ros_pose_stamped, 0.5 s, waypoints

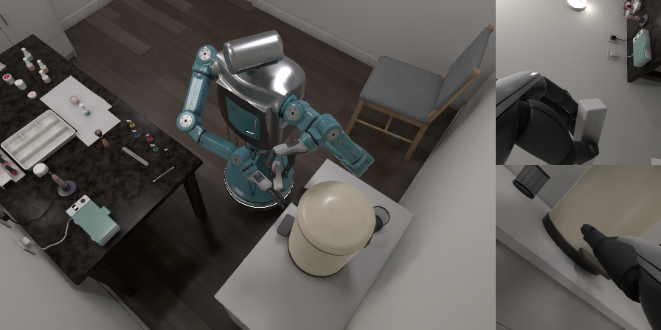R 341 314 875, 8 42 -90, 15 89 43, 28, tips 56 104 74, 26 141 100, 5 154 101. L 403 369 1247, 60 13 -79, -58 75 -31, 17, tips 15 -27 124, 21 -62 124, 4 -57 126. Camera 868 643 2246, -38 -32 -87, -64 77 -1
right_pose: {position: {x: 0.3407, y: 0.3137, z: 0.8755}, orientation: {x: 0.084, y: 0.972, z: 0.218, w: 0.020}}
right_gripper: {position: 0.0283}
right_thumb: {thumb_x: 0.0555, thumb_y: 0.1040, thumb_z: 0.0743}
right_index: {index_x: 0.0260, index_y: 0.1408, index_z: 0.1004}
right_middle: {middle_x: 0.0048, middle_y: 0.1537, middle_z: 0.1015}
left_pose: {position: {x: 0.4028, y: 0.3693, z: 1.2474}, orientation: {x: -0.346, y: 0.880, z: -0.051, w: 0.320}}
left_gripper: {position: 0.0172}
left_thumb: {thumb_x: 0.0146, thumb_y: -0.0274, thumb_z: 0.1242}
left_index: {index_x: 0.0210, index_y: -0.0618, index_z: 0.1242}
left_middle: {middle_x: 0.0041, middle_y: -0.0574, middle_z: 0.1259}

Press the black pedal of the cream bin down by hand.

right_pose: {position: {x: 0.3496, y: 0.3565, z: 0.8445}, orientation: {x: 0.104, y: 0.963, z: 0.248, w: 0.024}}
right_gripper: {position: 0.0285}
right_thumb: {thumb_x: 0.0555, thumb_y: 0.1040, thumb_z: 0.0742}
right_index: {index_x: 0.0263, index_y: 0.1441, index_z: 0.0962}
left_pose: {position: {x: 0.4029, y: 0.3693, z: 1.2472}, orientation: {x: -0.346, y: 0.880, z: -0.051, w: 0.321}}
left_gripper: {position: 0.0029}
left_thumb: {thumb_x: 0.0128, thumb_y: -0.0332, thumb_z: 0.1231}
left_index: {index_x: 0.0202, index_y: -0.0622, index_z: 0.1242}
left_middle: {middle_x: 0.0047, middle_y: -0.0511, middle_z: 0.1236}
